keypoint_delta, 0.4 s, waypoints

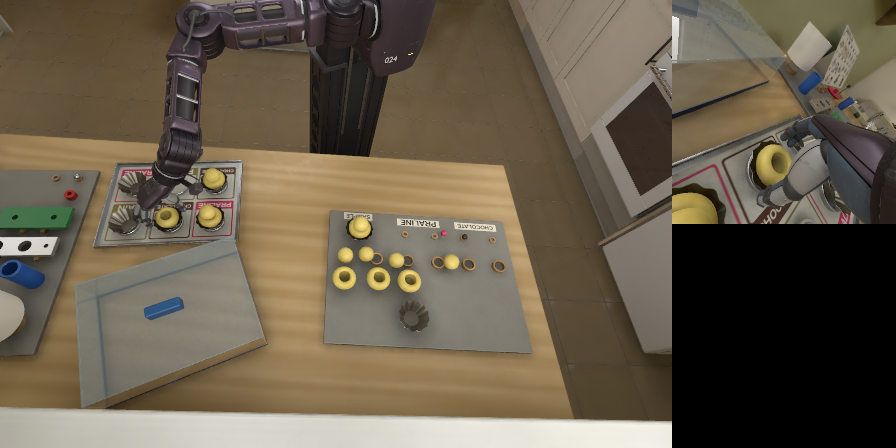R -354 721 405, 0 100 0, -86 0 -50, 67, tips 13 0 105, 20 80 106, 6 79 105, -9 34 53, -18 33 47. Base. Camera 770, 6 87 48, 100 -7 0

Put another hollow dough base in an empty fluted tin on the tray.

R517445496504500504501501493t500499500i500500500m500501500r500500502l500499502 B500500500
